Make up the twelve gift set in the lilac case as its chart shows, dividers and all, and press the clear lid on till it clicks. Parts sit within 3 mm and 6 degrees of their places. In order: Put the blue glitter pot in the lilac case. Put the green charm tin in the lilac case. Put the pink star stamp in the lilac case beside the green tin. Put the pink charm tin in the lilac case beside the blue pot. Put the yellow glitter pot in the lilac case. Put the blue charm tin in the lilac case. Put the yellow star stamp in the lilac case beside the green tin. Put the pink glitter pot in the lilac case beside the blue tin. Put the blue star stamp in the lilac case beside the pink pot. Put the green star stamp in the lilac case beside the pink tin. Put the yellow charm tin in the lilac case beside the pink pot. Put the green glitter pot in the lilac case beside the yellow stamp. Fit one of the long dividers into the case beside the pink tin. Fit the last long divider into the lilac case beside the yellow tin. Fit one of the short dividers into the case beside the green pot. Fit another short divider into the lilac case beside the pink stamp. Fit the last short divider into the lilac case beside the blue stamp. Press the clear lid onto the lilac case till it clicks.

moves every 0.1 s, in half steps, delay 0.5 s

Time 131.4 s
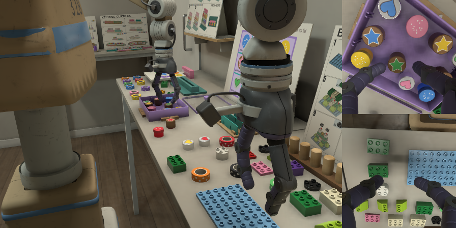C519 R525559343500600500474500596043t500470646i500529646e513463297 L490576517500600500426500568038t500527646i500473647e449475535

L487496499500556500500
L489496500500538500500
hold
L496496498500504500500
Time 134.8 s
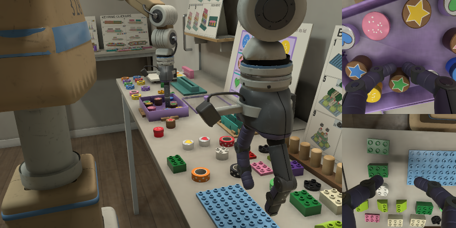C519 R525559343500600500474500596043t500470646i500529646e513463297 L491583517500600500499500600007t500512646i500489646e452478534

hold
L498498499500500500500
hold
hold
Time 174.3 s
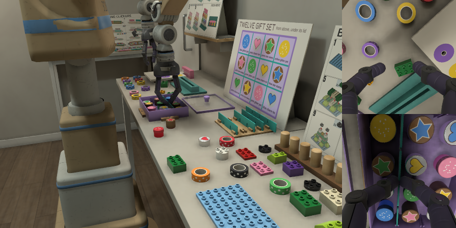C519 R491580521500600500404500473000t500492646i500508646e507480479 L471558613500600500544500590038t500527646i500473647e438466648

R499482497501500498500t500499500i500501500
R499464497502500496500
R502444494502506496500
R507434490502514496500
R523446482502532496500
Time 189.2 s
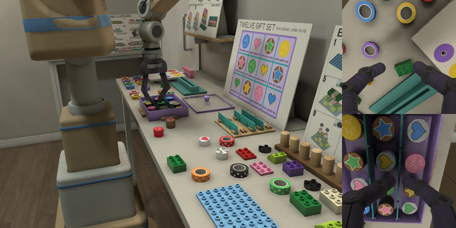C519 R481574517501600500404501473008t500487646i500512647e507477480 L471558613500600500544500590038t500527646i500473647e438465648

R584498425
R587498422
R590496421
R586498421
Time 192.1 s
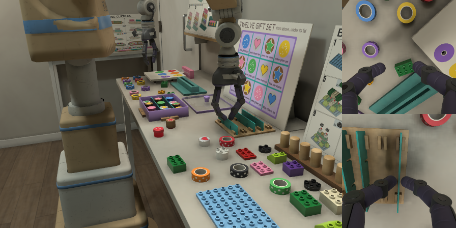C519 R536578470500600500404500474005t500489646i500510647e513474433 L471558613500600500544500590038t500527646i500473647e437466648

hold
R498496499
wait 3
Rt500506500i500495500
hold
Rt500505500i500495500
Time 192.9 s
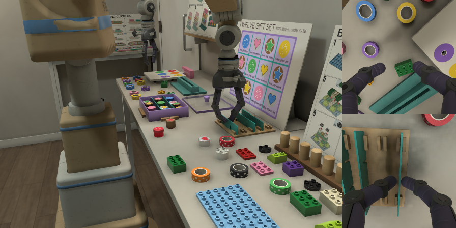C519 R536579470500600500404500474005t500489646i500510647e513475433 L471558613500600500544500590038t500527646i500473647e437466648

Rt500503498i500496498
R496498498t500506496i500489494
Rt500510494i500484491
R498488499
R498468499t500510495i500485493
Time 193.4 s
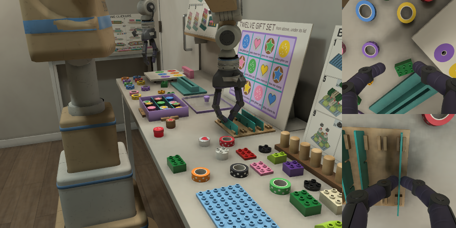C519 R536579470500600500404500474000t500492647i500509647e513474433 L471558613500600500544500590038t500527646i500473647e437466648

R496448500500502500500
R491432505500504500500
R480434517499516502500
R462452534499532502500
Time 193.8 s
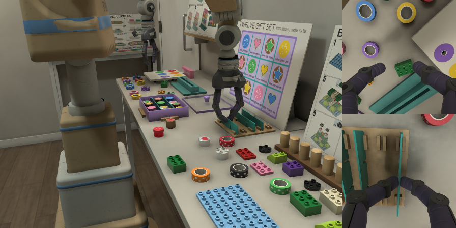C519 R536578470500600500404500473000t500493646i500507646e513474433 L471558613500600500544500590038t500527646i500473647e437466648

R442474554499550502500e505490528
R425488570500564500500e509502545
R413496582500576500500e511512561
R409498587502580501500e509518571
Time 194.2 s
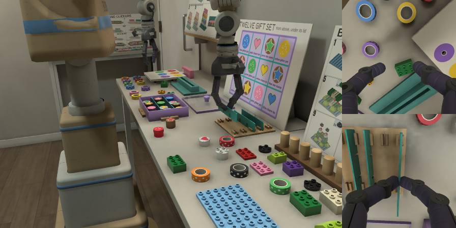C519 R534567472501600500402501478000t500493645i500507646e512467431 L471558613500600500544500590038t500527646i500473647e437466648

R409498585501580503500
R407498586501582503500
R406498588501584503500e494506602
R408498585502582501500e482498608
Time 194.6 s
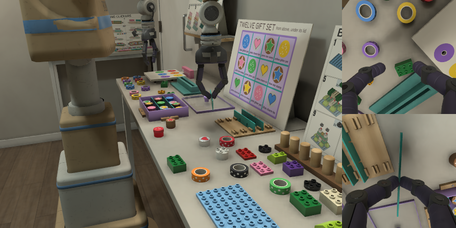C519 R521563485501600500402501521000t500493645i500507646e514467439 L471558613500600500544500590038t500527646i500473647e438465648

R417500578500576500500
R430506564500562500500e475510585
R448516545502546501500e478506562
R467530527502530501500
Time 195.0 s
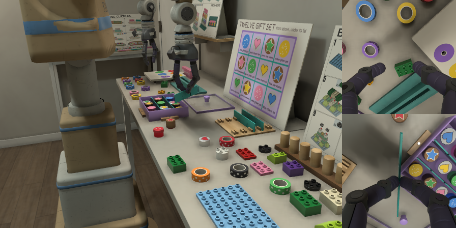C519 R505564501500600500424500565000t500493645i500507646e514470452 L471558613500600500544500590038t500527646i500473647e437466648

R482530512502516501500
R495514502502506501500
hold
R499498497
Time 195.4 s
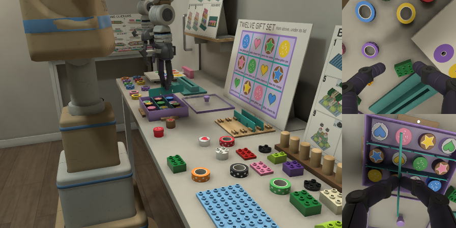C519 R489565517501600499463501593000t500493645i500507646e510471473 L471558614500600500544500590038t500527646i500473647e438465648

hold
R499498497500500504500
R501500498497504512500
R501500498497504512500
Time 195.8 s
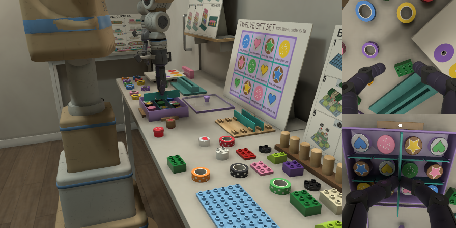C519 R486570519500600500473500596000t500493645i500507646e508474479 L471558613500600500544500590038t500527646i500473647e438465648

R499502497
R499504497499500502500
R499504497
R499504497
R503502499
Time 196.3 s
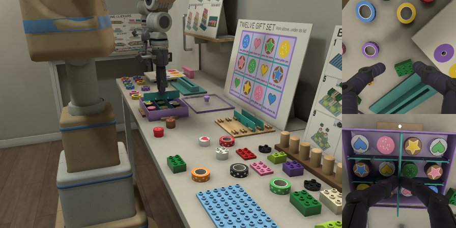C519 R486570520495600499475500597000t500493645i500507646e508475477 L471558613500600500544500590038t500527646i500473647e438465648

R503500499
R501500498501500498500
R499502497502500496500
R497502497502500494500
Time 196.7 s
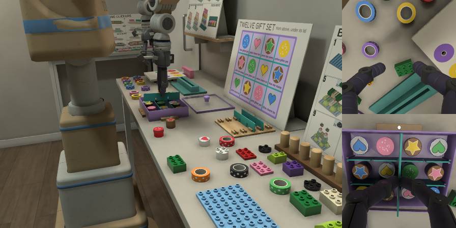C519 R486571520493600498475500597000t500493645i500507646e508475477 L471558613500600500544500590038t500527646i500473647e438465648

R497502497502500494500
R497502497502500494500
R497502497501500494500
R494504498501500494500
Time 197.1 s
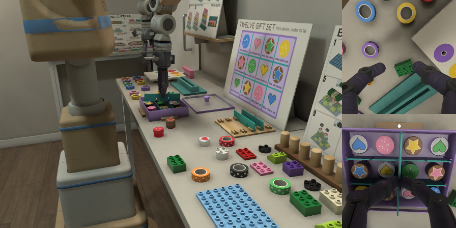C519 R486572520494600499475500597000t500493645i500507646e508476478 L471558613500600500544500590038t500527646i500473647e438465648

R494504498502500496500
hold
hold
hold
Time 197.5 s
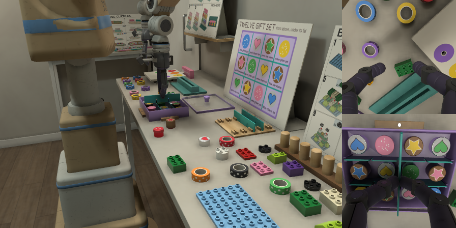C519 R486573520498600500475500597000t500493645i500507646e508477478 L471558613500600500544500590038t500527646i500473647e438465648

hold
R499504497
R499512497
R499518497
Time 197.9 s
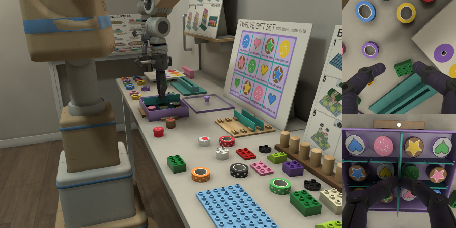C519 R486574520500600500475500597000t500493645i500507646e508477479 L471558613500600500544500590038t500527646i500473647e438465648

R497516497
R497508497
hold
R499498497
hold
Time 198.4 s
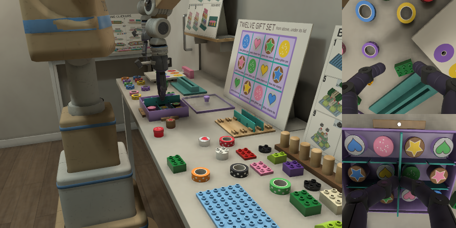C519 R486575520500600500475500597000t500493645i500507646e508479479 L471558613500600500544500590038t500527646i500473647e438465648

Rt500507497i500488495
Rt500502499i500496498
Rt500499500i500501500
Rt500497500i500503500
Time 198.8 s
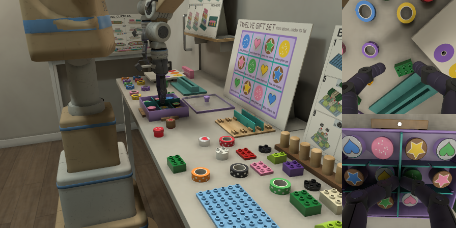C519 R486577519500600500475500597000t500493645i500507646e507480479 L471558613500600500544500590038t500527646i500473647e438465648

Rt500497500i500503500
hold
Rt500498500i500502500
Rt500498500
R499496497
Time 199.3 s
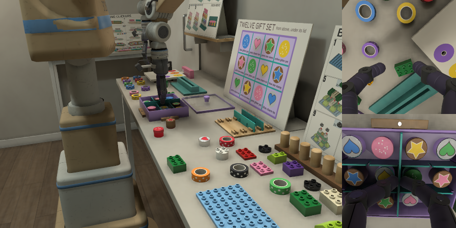C519 R486577519500600500475500597001t500491646i500509646e508480479 L471558613500600500544500590038t500527646i500473647e438465648

R499486497i500501500
R499476497
R499472497
R497474497
R497482497
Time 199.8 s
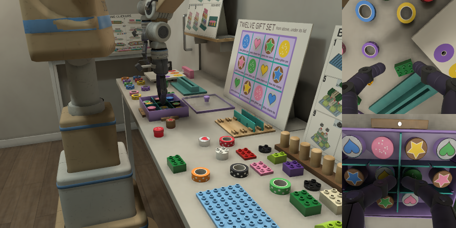C519 R486577519500600500475500597007t500488646i500511646e508480479 L471558613500600500544500590038t500527646i500473647e438465648

R499492497
hold
hold
hold
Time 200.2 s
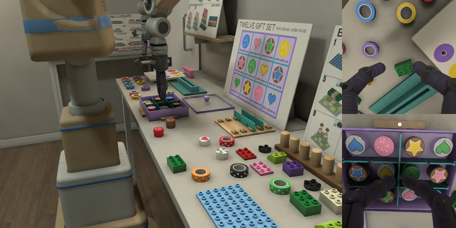C519 R486573519500600500475500597008t500487646i500512646e508477478 L471558613500600500544500590038t500527646i500473647e438465648

hold
R506480492500494500500t500502499i500497499
R515464485500486500500t500505498i500492497
R534466471500474500500t500502499i500497499e512464466
R552480459500462500500t500504499i500494498e516468452
R574490444500448500500t500498502i500504502
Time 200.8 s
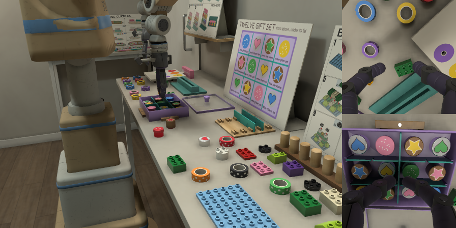C519 R486572519500600500475500597008t500487646i500512646e508476478 L471558613500600500544500590038t500527646i500473647e438465648

R587496433500436500500
R596498428500430500500
R596498428500428500500t500499500
R599498427501428498500
